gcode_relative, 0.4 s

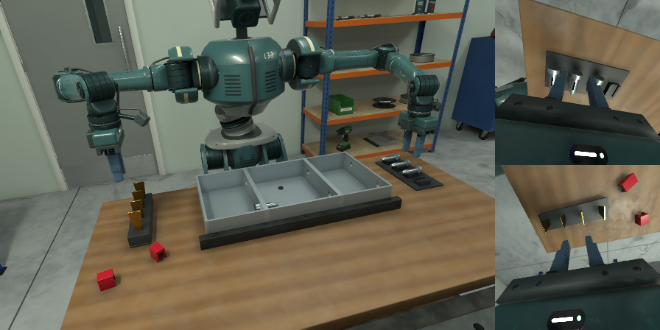R 378 -413 161, 0 -1 -100, 100 0 0, 30. L 353 467 66, 1 -1 -100, 100 0 1, 38. Base. Camera 1100 -258 489, -87 20 -44, 25 97 -5

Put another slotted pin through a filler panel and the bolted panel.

T2 G91 G1 X-0.3 Y-0.9 Z-25.8 A0.1 B-5.5 C-0.8 S32.9
